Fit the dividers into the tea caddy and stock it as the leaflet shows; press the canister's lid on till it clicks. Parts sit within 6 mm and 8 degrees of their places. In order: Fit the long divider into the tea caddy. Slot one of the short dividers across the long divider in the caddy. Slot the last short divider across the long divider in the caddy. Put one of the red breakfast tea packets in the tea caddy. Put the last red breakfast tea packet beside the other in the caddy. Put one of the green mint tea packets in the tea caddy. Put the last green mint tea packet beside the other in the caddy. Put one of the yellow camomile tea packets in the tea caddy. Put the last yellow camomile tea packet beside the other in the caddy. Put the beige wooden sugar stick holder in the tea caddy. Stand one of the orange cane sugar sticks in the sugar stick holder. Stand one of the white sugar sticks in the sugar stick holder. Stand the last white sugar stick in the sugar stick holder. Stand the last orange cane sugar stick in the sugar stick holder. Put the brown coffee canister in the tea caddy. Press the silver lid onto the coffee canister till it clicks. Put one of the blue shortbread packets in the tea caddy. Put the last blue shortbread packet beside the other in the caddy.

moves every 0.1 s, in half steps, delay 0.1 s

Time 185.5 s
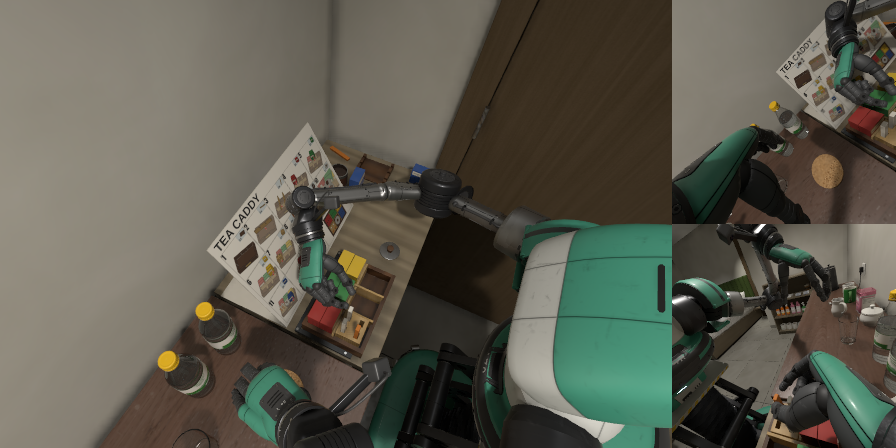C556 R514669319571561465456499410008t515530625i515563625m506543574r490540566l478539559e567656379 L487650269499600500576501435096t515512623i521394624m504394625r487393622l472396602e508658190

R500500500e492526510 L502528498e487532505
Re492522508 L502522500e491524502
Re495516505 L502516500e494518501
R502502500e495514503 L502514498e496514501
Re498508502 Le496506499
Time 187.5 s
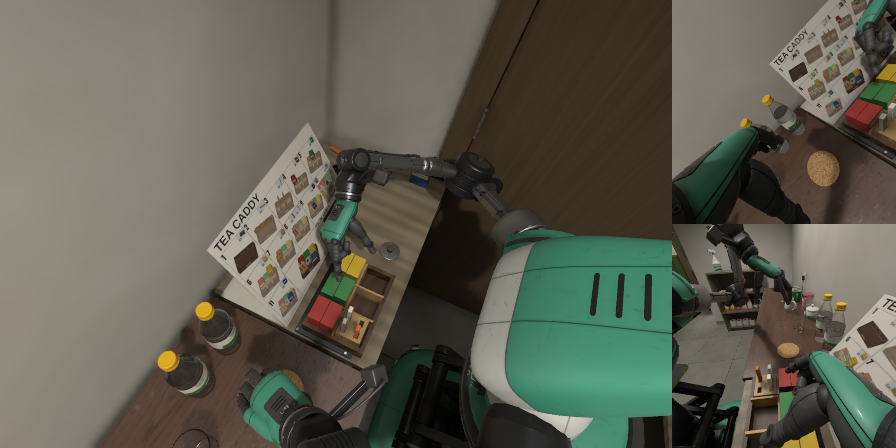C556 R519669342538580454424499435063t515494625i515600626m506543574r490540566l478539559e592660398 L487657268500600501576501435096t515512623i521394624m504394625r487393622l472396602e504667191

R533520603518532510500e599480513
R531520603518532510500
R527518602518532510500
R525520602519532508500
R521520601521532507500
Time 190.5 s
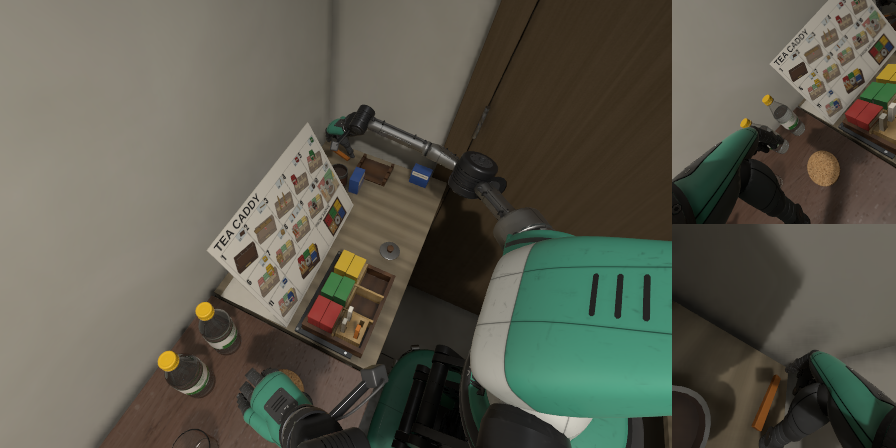C556 R513703468517596520427499568065t515492624i515599626m506543574r490540566l478539559e595660398 L487657268500600500576501435096t515512623i521394624m504394625r487393622l472396602e504668191

hold
hold
R500512498
R500524498500500498500
R500526498
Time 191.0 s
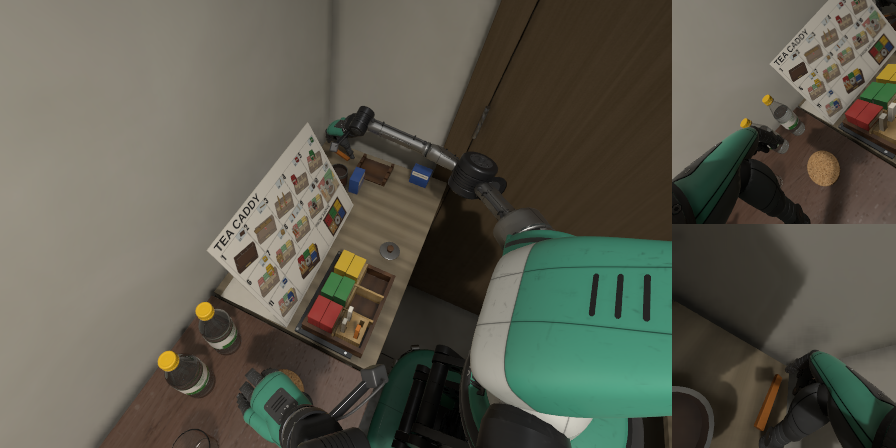C556 R513705468517596520427499569065t515492624i515599626m506543574r490540566l478539559e595660398 L487657268500600501576501435096t515512623i521394624m504394625r487393622l472396602e504668191

R500522498
hold
hold
R502500500
Rt500506500i500498499
hold
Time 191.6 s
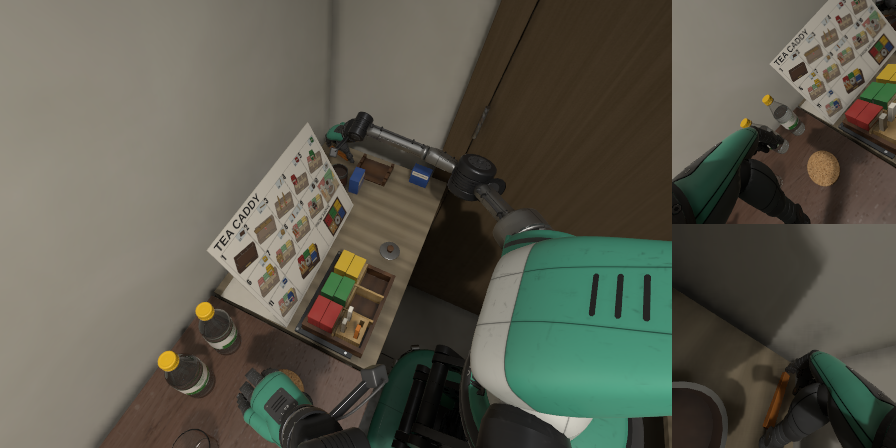C556 R513709468518596520427499568065t515492624i515599626m506543574r490540566l478539559e595662398 L487657268500600501576501435096t515512623i521394624m504394625r487393622l472396602e504668191

R500500500t500506500
Rt500505500
Rt500505501
Rt500509502i500498501m500500497r500500497l501500498
R500500500i500497501
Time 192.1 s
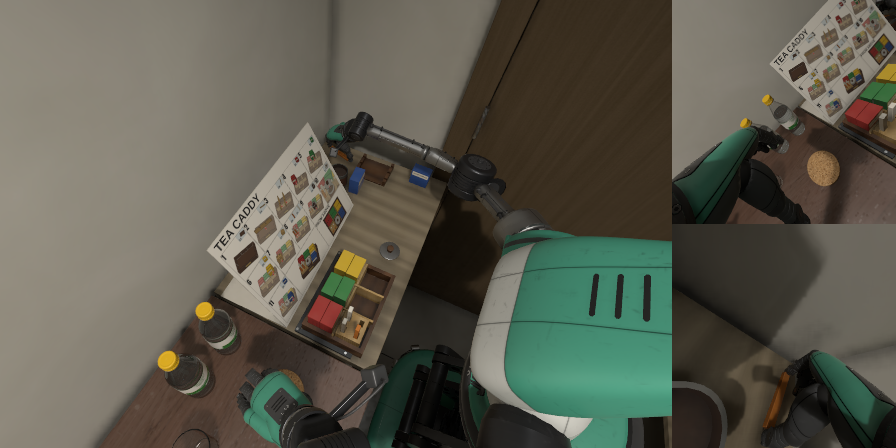C556 R513709468518596520427499568057t515497624i515596627m506543574r490540566l478539559e595662398 L487657268500600501576501435096t515512623i521394624m504394625r487393622l472396602e504668191

Ri500495501m500500497r500500497l501501497
R500498500m500500497r500500497
Rt501507500m500500497r500500497l500500498
Rm500500497r500500497l500500498
R500496500m500500497r500500497l500500498
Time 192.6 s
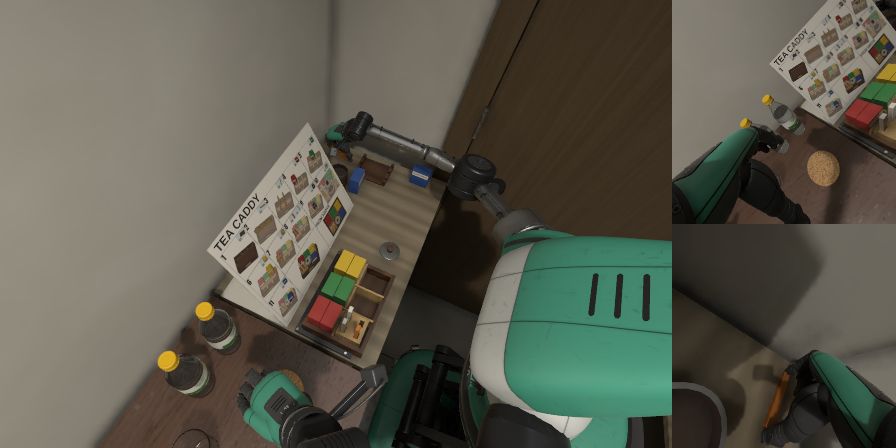C556 R513708468518596520427500568056t515499625i515595627m506543569r490540561l479540555e594662398 L487657268500600500576501435096t515512623i521394624m504394625r487393622l472396602e504668191

hold
Rm500500497r500501497l500501498
hold
hold
R503480495m500501498r499501499l500501498
R506460489500498500500
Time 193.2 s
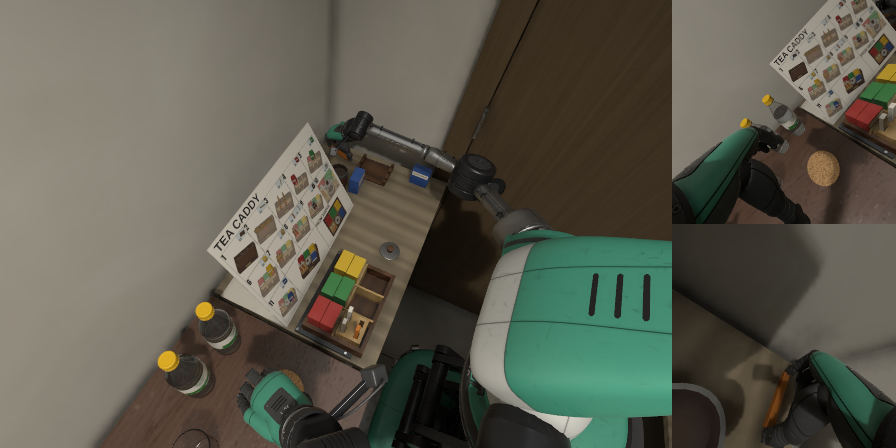C556 R513708468518596520427500568056t515499624i515595627m506543565r490541557l478541552e594662398 L487657268500600500576501435096t515512623i521394624m504394625r487393622l472396602e504668191

R515440479500496500500
R522428464500496500500m500501499r500502499
R529434443500494500500e561474511
R533450423498490498500
R534470409498488498500
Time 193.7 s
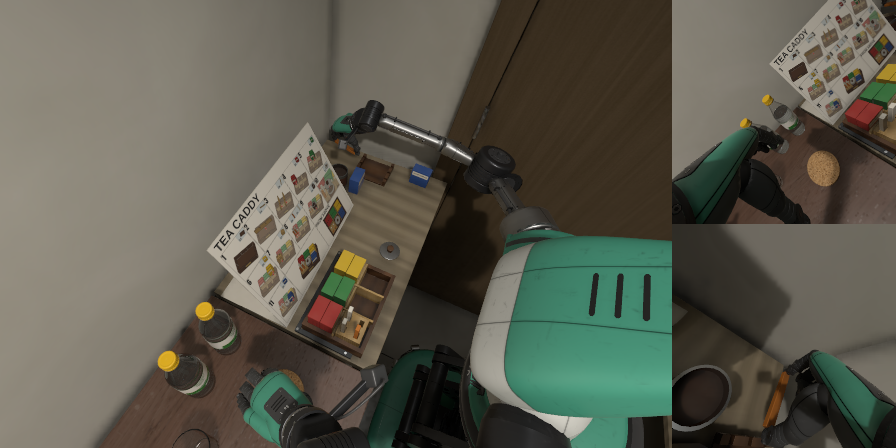C556 R518692458517596522424499565057t515499624i515595627m506545563r490543556l478542551e605657400 L487657268500600500576501435096t515512623i521394624m504394625r487393622l472396602e504668191

R534486401498488500500
R532496399498488500500
R530500398498488500500
R526502397498488500500
R524502397498486500500
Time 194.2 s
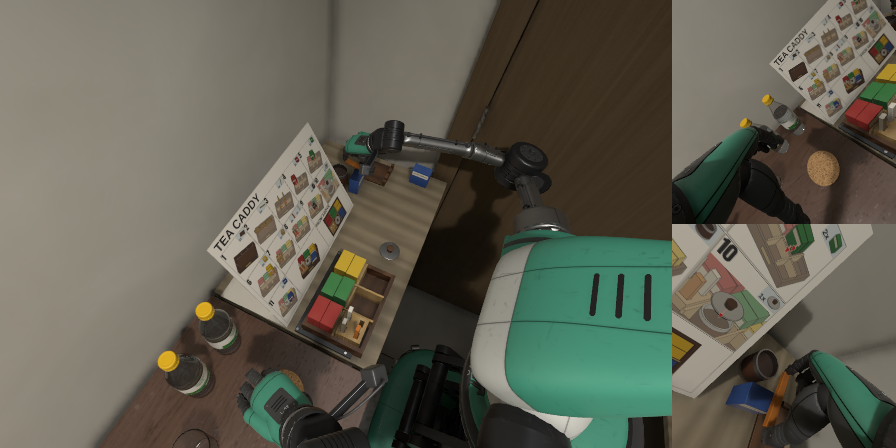C556 R526689431514596524417499556057t515499624i515595627m506545563r490543556l478542551e623653400 L487657268500600500576501435096t515512623i521394624m504394625r487393622l472396602e504668191

R521504396498484498500
R519508396498484498500
R516522399498486500500
R514538407498488500500
R513554429498492500500
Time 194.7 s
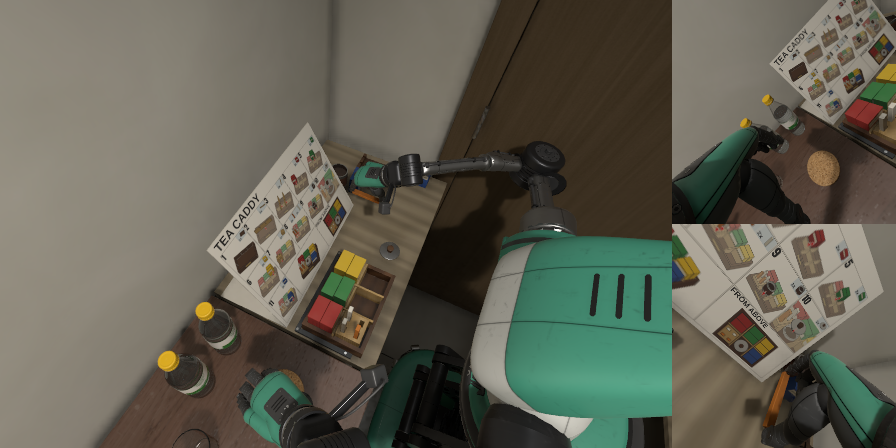C556 R531693404511596526410499544057t515499624i515595627m506545563r490543556l478542551e631651399 L487657268500600500576501435096t515512623i521394624m504394625r487393622l472396602e504668191

R510562453
R506550473
R501534484
R499516494
hold
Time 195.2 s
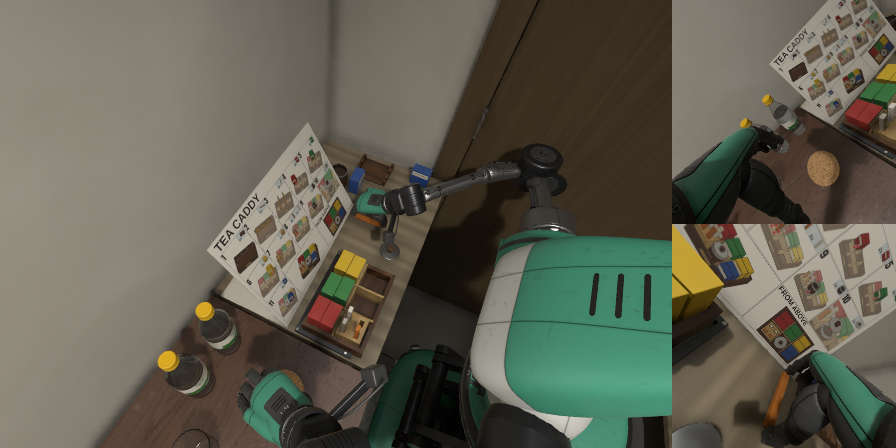C556 R533705394511596525409499542057t515499624i515595627m506545563r490543556l478542551e632653398 L487657268500600500576501435096t515512623i521394624m504394625r487393622l472396602e504668191

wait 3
R502508500
R503516503
R502516502
R500512500
hold
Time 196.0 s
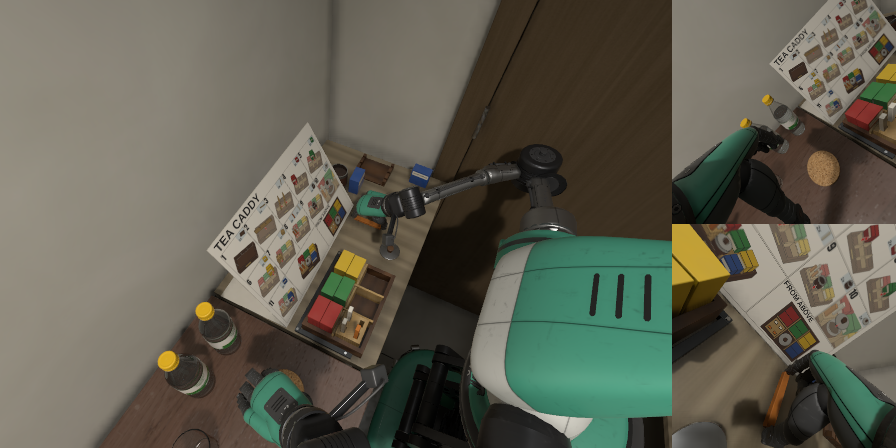C556 R533708395511596525409499542057t515499624i515595627m506545563r490543556l478542551e632653398 L487657268500600500576501435096t515512623i521394624m504394625r487393622l472396602e504668191

hold
hold
Rt500504501i501498501
Rt499500500i500501500
Rt500499500
Rt500498500i500501500
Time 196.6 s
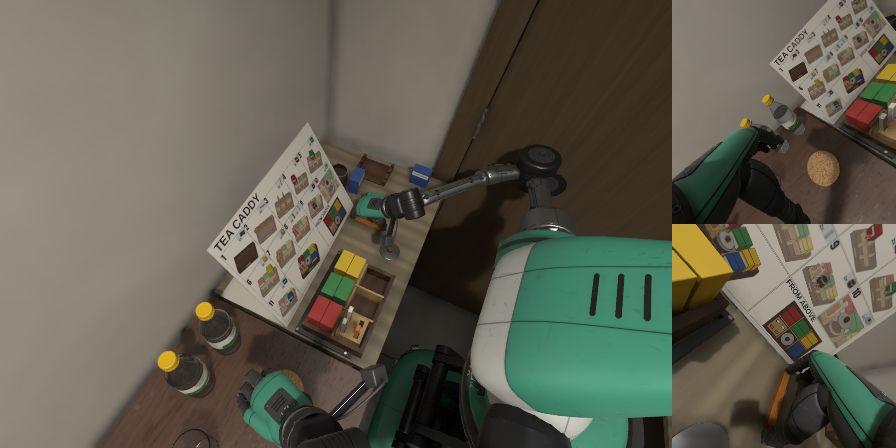C556 R533709395511596525409499542058t515498625i515596627m506545563r490543556l478542551e632653398 L487657268500600500576501435096t515512623i521394624m504394625r487393622l472396602e504668191

Rt501498500i500501500
Rt500498500
Rt500499500
Ri500501500
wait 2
R500486502502498500500t500506500i500499499m500498512r500497510l501497509
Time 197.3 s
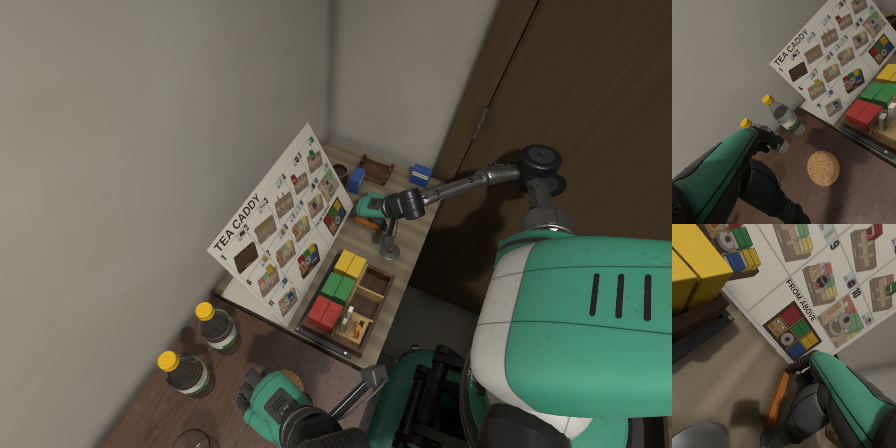C556 R533709395511596525409499542061t515495624i515598626m506545563r490543556l478542551e632653398 L487657268500600500576501435096t515512623i521394624m504394625r487393622l472396602e504668191

R500476502504492499500t500511500i500493499
R497478503507482497500t500512500i500493499
R495486503509472496500t500511500
R492492507511468496500t500511500i500494499r500500501
R492492507513466497500t500511500i500489500
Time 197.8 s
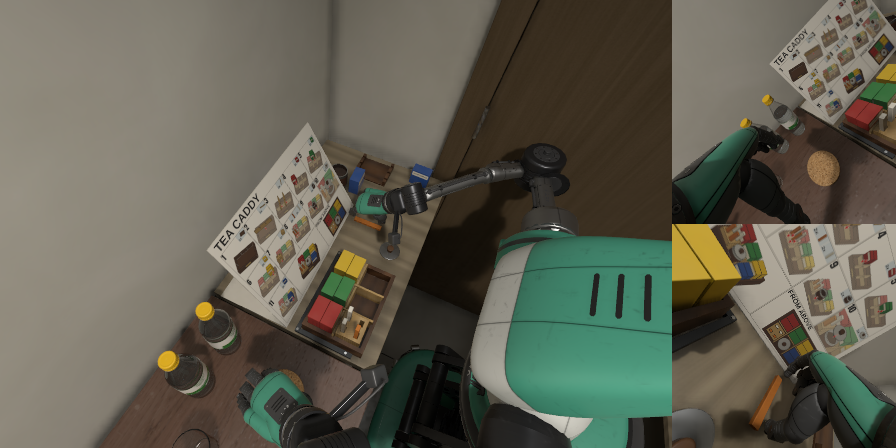C556 R532705396509595531405499530044t515508624i515590626m506543574r490540566l479539559e633652398 L487657268500600501576501435096t515512623i521394624m504394625r487393622l472396602e504668191

R494492507515466499500t500510500i500488500
R497494505514464501500t500509500i500488500
R499494506514464501500t500508500i500488500
R501496504514466501500t500501500i500494500
R503496505512466501500t501503499i501494499m500500499r500500499l500500499
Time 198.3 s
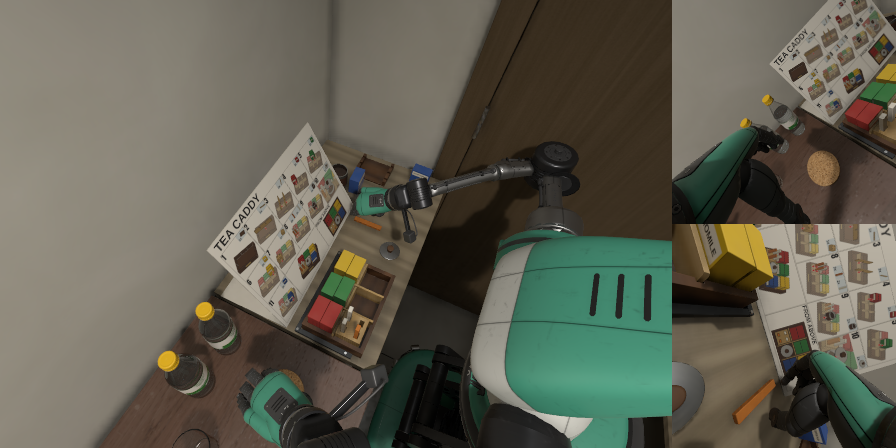C556 R531702398496589546400499495019t515523625i515572626m506543574r490540566l479539560e638649396 L487657268500600500576501435096t515512623i521394624m504394625r487393622l472396602e504668191

R505496505512464503500t500501500i500498500m500501500r500500501l501500500
R505496505513464505500t500501500r500500501l501500500e532486486
R507498504513466505500t500504499i500495499m500500499r500500499l500500499
R510496500513466505500t500501500i500498500m499500500r500500499l499500500
R513498497513466507500t500502500i500498500m500499500
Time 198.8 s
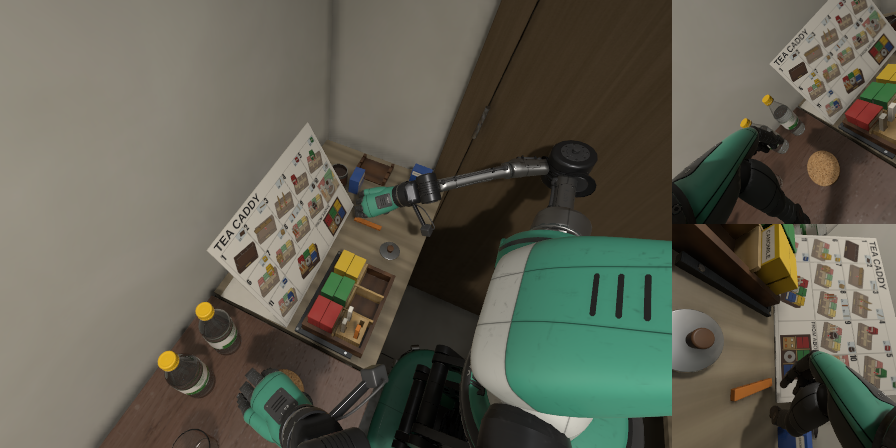C556 R531701399478582553407499463015t515526624i516567625m506544574r490540566l479539559e645645393 L487657268500600500576501435096t515512623i521394624m504394625r487393622l472396602e504668191

R516498493511464506500t500505499i500496499m500500499r500500499l500500499
R519500490511464506500t500499500i499500500m500500501r500500501l501500501
R521498486510464508500t500503499i500496499m500501500r500500499l501500500
R524498483510464508500t500499501i500502501m500500501r500500501e527478477
R524496483510466508500t500502500i500498500e529500478
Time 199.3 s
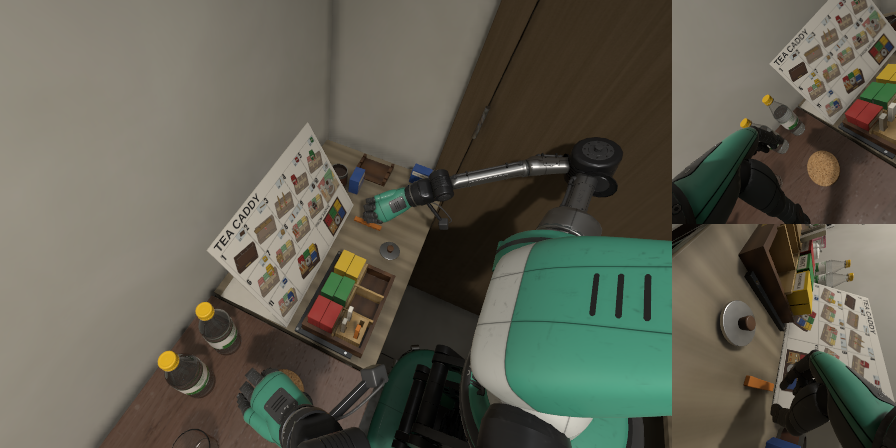C556 R535701396455574550425499434011t515528624i515565625m506544574r490540565l479539559e653638388 L487657268500600500576501435096t515512623i521394624m504394625r487393622l472396602e504668191

R525498481508468510500t501506499i501494499m500500497r500501498l500501498e534522477
R525498481508466510500t500499500i500501500m500500501r500500501l500500501
R525500481508464512500m500500501r500500501l500500501
R519504486506466511500t499496501
R514508491506470511500
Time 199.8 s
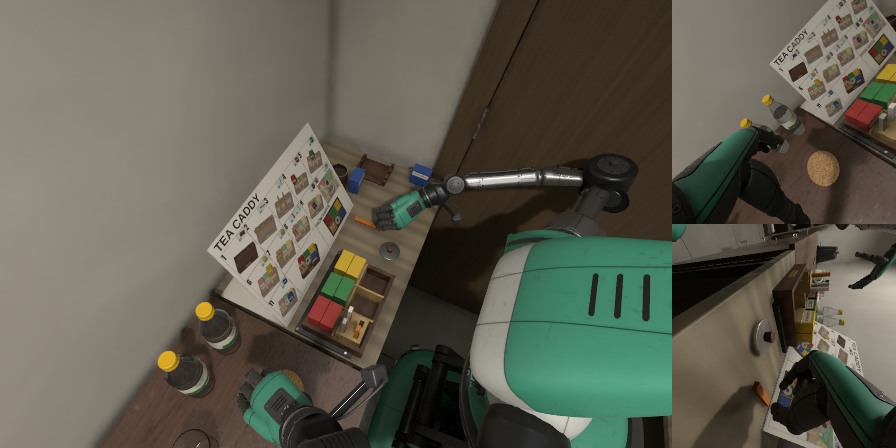C556 R541700391434565539448498415011t515528624i516565625m506543574r490540566l479539560e662643381 L487657268500600501576501435096t515512623i521394624m504394625r487393622l472396602e504668191

R509514496505478507500
R504518501501488504500
R502514500
R500506500500498500500
hold
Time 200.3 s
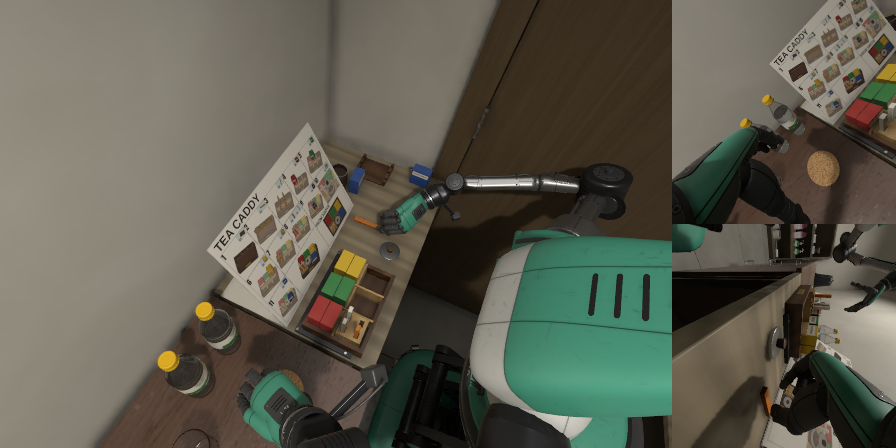C556 R543704390427561531460498408013t515527624i516566625m506543574r490540566l479539560e663649380 L487657268500600500576501435096t515512623i521394624m504394625r487393622l472396602e504668191

hold
hold
R500512502
R502524502502500498500
R502528502
R500522500
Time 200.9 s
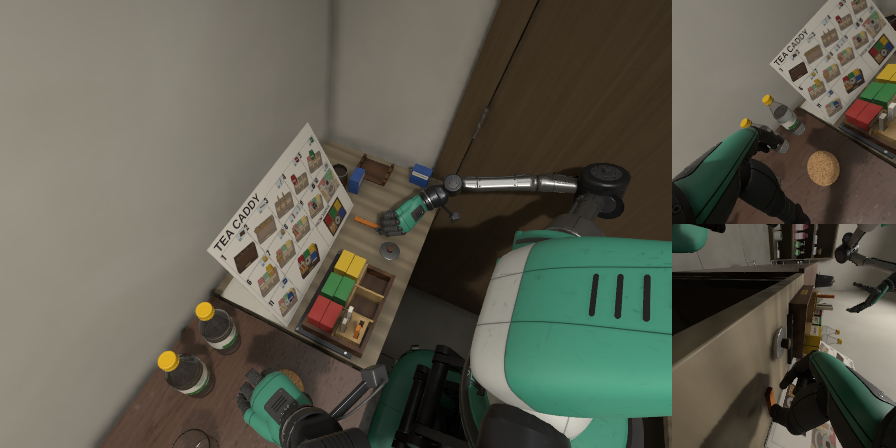C556 R543706391427561531461499408013t515527624i516566625m506543574r490540566l479539560e662650381 L487657268500600500576501435096t515512623i521394624m504394625r487393622l472396602e504668191

R500512498
hold
hold
Rt501503500i500499500
Rt501505500i500496500
hold
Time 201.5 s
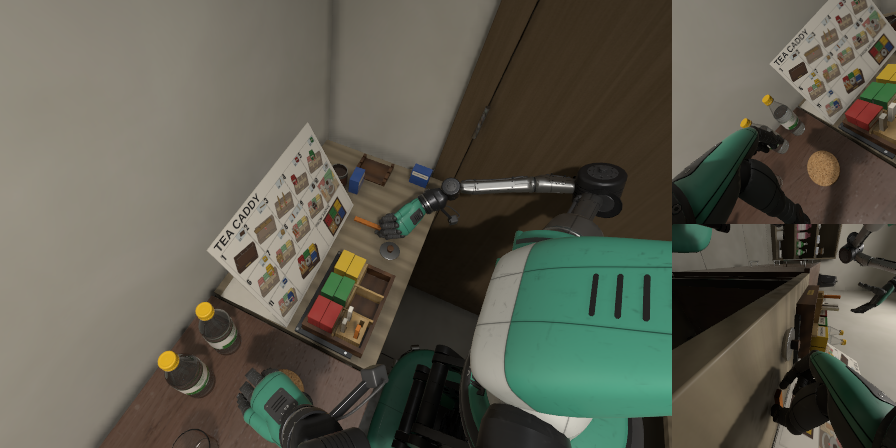C556 R543709391427561531460499408012t514528624i516566625m506543574r490540566l479539560e662650381 L487657268500600500576501435096t515512623i521394624m504394625r487393622l472396602e504668191

Rt501505500i500496500
Rt500505500i500495500
hold
Rt501505500i501495500
Rt501501499i500498499
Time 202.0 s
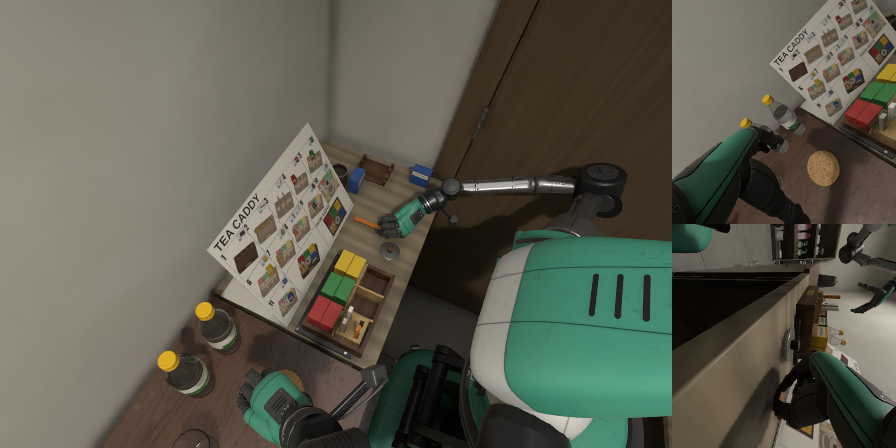C556 R543709391427561531461499408003t514534625i515561626m506543574r490540566l479539560e662650381 L487657268500600501576501435096t515512623i521394624m504394625r487393622l472396602e504668191

R500502502t501505498i501494498m500500499r500500499l500500499
Rt501509497i501490497m500500497r500500497l501500497
Rt501508498i501492498
R500500500i501491497m500500497r500500497
Rm500500497r500500497l501500497
R500498502m500500497
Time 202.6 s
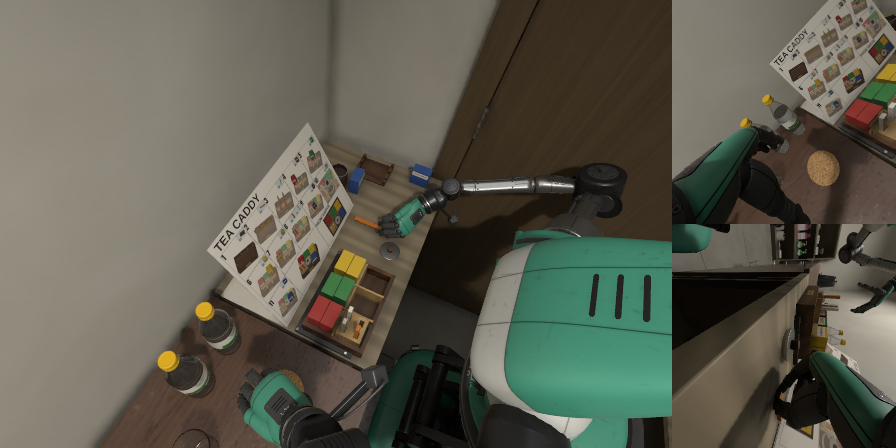C556 R543709391427561531461499408002t515535624i515560626m506544572r490540564l479539557e662650381 L487657268500600501576501435096t515512623i521394624m504394625r487393622l472396602e504668191

Ri501493498m500500497r500500497
R500496500t501505499i501496499m500500497r500500497l500501498
R500494498t501504499i501497499m500500497r500501498
R503480497499500496500m500500499l499501500
R505460495496500491500i500496499r499501501
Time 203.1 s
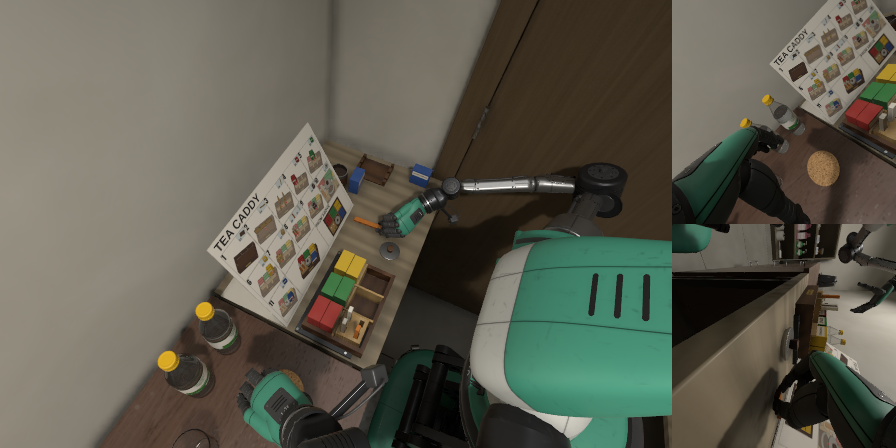C556 R543709391427561531460499408002t515535624i516560625m507544567r490540559l479540553e662650381 L487657268500600500576501435096t515512623i521394624m504394625r487393622l472396602e504668191

R508440490492500482500m500500501l500500501
R511428486487500473500
R511420480486500468500
R507418475485500466500i501495499
R503424468485502466500t500505498i501494498
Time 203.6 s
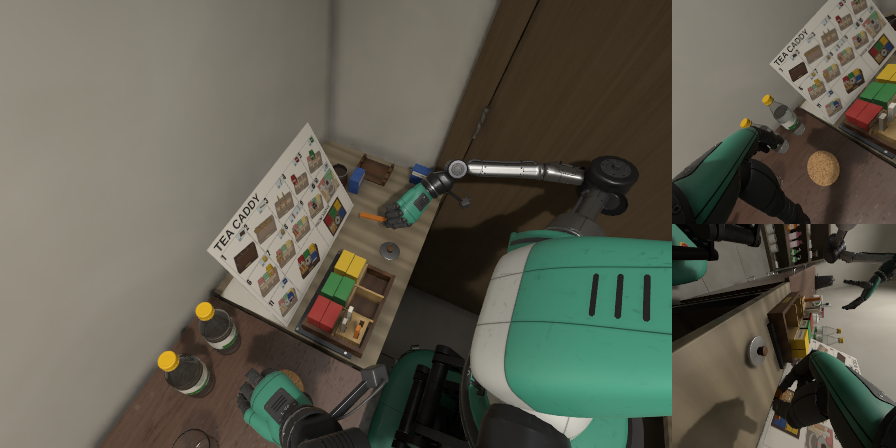C556 R546693387440576525460499408002t515535624i515560625m507544567r490541560l478540554e662644381 L487657268500600500576501435096t515512623i521394624m504394625r487393622l472396602e504668191

R495430458485502466500t500506498i501493498m500500499r500501499l500500499
R487436446483502466500t501507498i501492498m500501498r500501498l500501498
R481442438483500466500i501494498
R474448431485500466500t501506499i501495499
R471454424485502466500t500504499i500497499l501500501
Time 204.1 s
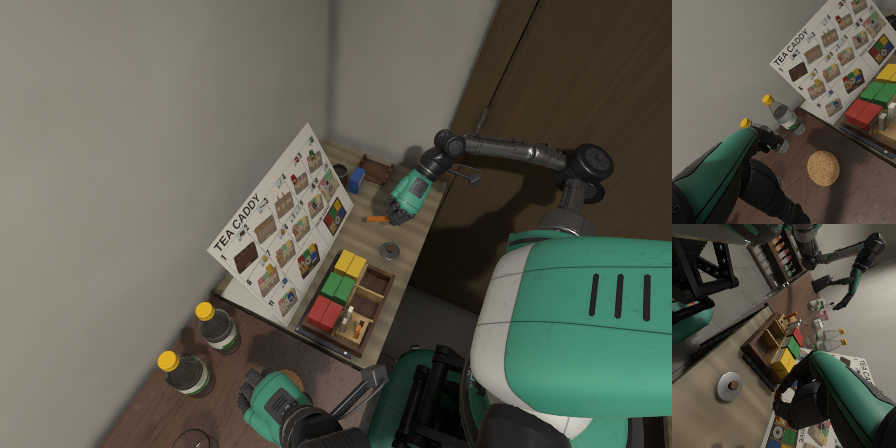C556 R545675374468594513459499409003t515535624i516559625m507545566r490542558l478541553e649644391 L487657268500600500576501435096t515512623i521394624m504394625r487393622l472396602e504668191

R468460423483502466500m500499501r500500501
R468468423483502466500m500499502l501499502e383514532
R466478423483502466500t501504499r500499502
R465486425484500468500
R465496425484500468500
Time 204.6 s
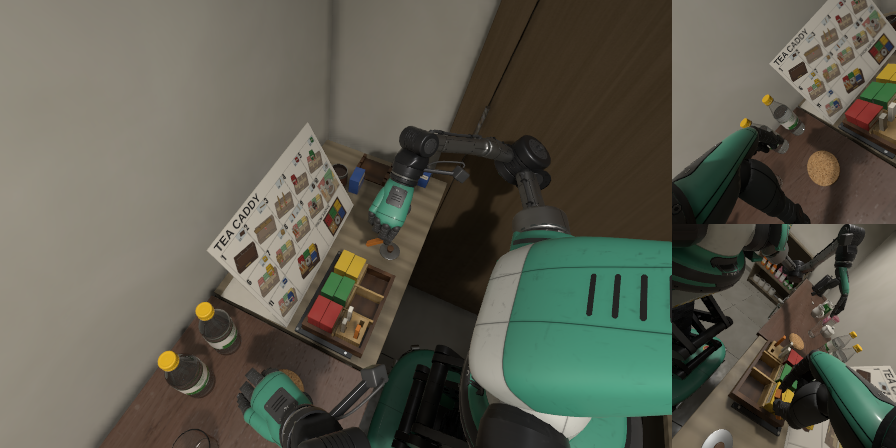C556 R538666353500600499458499409003t514535624i515560626m507544567r490542560l479540554e618649401 L487657268500600500576501435096t515512623i521394624m504394625r487393622l472396602e504668191

R467504427482502468500
R464512429482502468500
R464520431482500468500
R464524431484500468500
R466524431484502468500e426514472
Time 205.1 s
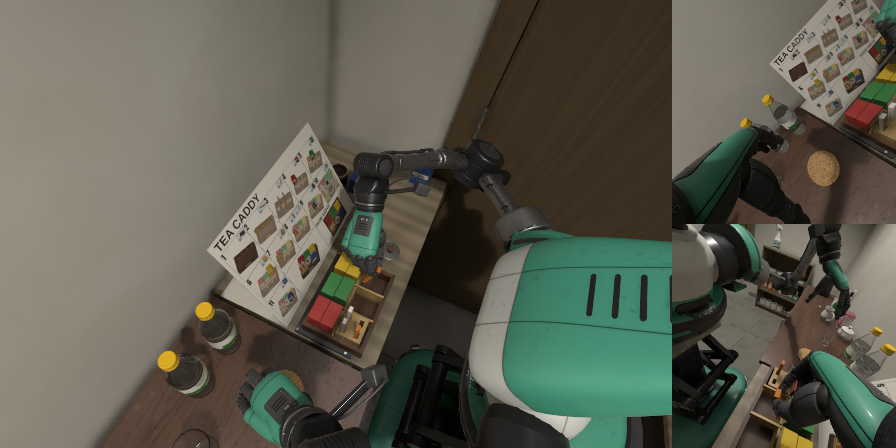C556 R529668333530594484457498410003t515535624i515560626m507544567r490541560l479540555e592652399 L487657268499600500576501435096t515512623i521394624m504394625r487393622l472396602e504668191

R471524434486502470500e438514472
R478524442487502475500e450516475
R489524459491502484500
R495518476493500492500
R498512489497500497500
